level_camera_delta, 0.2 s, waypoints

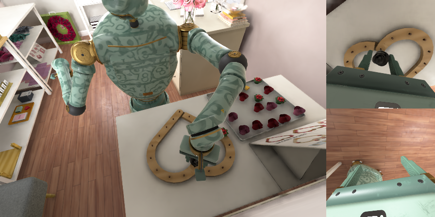R -657 700 808, -9 98 16, -50 -19 85, 110. L 83 541 200, 1 100 1, -92 1 39, 46. Base. Camera 1398, -5 77 64, 100 6 0

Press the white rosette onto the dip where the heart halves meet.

R500500500 L501519501500500500488 B500500500
